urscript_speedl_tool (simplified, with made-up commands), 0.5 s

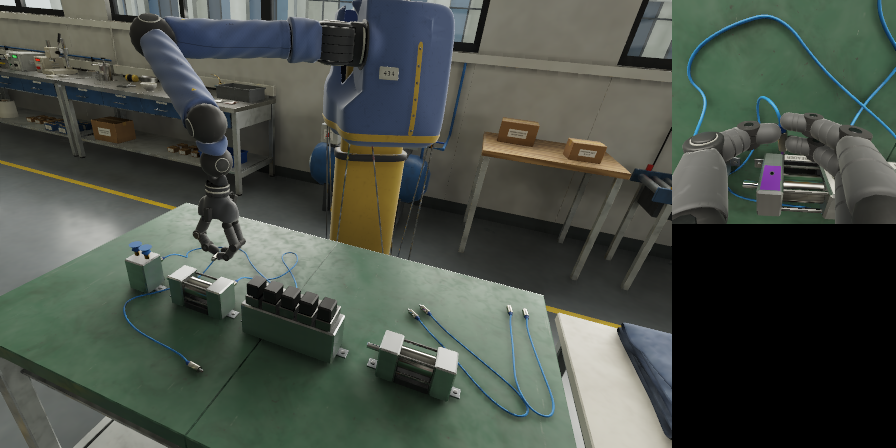R -280 557 851, -2 100 -6, 94 0 -34, 1, tips 0 -15 159, 15 5 161, -15 13 161. Base. Camera 1473, 3 46 89, 100 -8 0

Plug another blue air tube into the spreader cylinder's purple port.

speedl(in_tool([-0.022, -0.016, 0.024, -0.01, 0.02, 0.05]), a=5)
rq_move(255)
set_thumb([0.000, 0.006, -0.005])
set_index([0.000, -0.005, -0.002])
set_middle([0.000, -0.002, -0.002])
set_base([0.000, 0.000, 0.000])
